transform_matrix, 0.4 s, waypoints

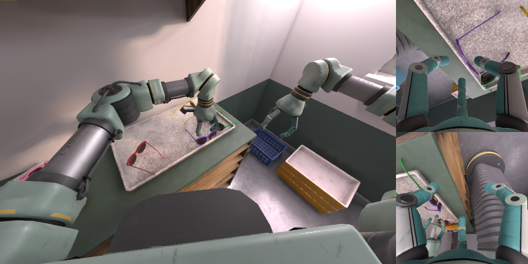R 461 -365 176, -10 33 -94, -96 20 17, 95, tips 0 -56 147, 48 28 147, -48 28 146. L 523 -82 128, 0 0 -100, 90 43 0, 55, tips 0 35 147, 31 -18 147, -31 -18 147. Base. Camera 104 -12 597, 65 -6 -76, -10 -99 0
right matrix: -0.244 -0.965 -0.098 0.461 -0.923 0.200 0.330 -0.365 -0.299 0.171 -0.939 0.176; gripper: 0.095; thumb: 0.000 -0.056 0.147; index: 0.048 0.028 0.147; middle: -0.048 0.028 0.146
left matrix: -0.429 0.903 -0.001 0.523 0.903 0.429 0.002 -0.082 0.002 0.000 -1.000 0.128; gripper: 0.055; thumb: 0.000 0.035 0.147; index: 0.031 -0.018 0.147; middle: -0.031 -0.018 0.147
base: 0.000 0.000 0.000

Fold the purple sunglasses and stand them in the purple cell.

right matrix: -0.244 -0.965 -0.098 0.461 -0.923 0.200 0.328 -0.365 -0.297 0.170 -0.940 0.176; gripper: 0.096; middle: -0.049 0.029 0.147
left matrix: -0.397 0.918 -0.002 0.523 0.918 0.397 0.002 -0.079 0.003 -0.001 -1.000 0.111; gripper: 0.030; thumb: 0.000 0.023 0.147; index: 0.020 -0.012 0.147; middle: -0.020 -0.012 0.147
base: 0.000 0.000 -0.001
